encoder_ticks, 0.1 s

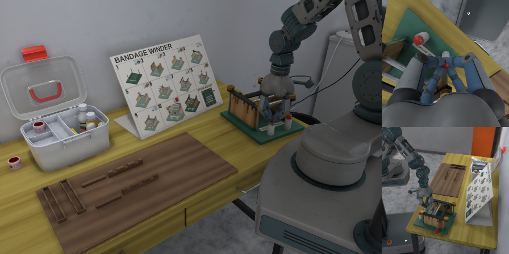R joints 114 -83 26 120 0 34 -90, 282 -325 86, 0 0 -100, 52 85 0, 13, tips 0 -16 156, 16 0 156, 0 16 156, -16 0 156. Torso joints 582. Base. Camera 32 637 624, 44 -73 -52, -86 -52 0
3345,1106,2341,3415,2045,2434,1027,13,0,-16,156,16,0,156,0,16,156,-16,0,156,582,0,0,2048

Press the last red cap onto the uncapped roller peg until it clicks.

3345,1105,2341,3416,2045,2434,1027,0,0,-11,154,7,0,151,0,6,151,-7,0,151,582,0,0,2048
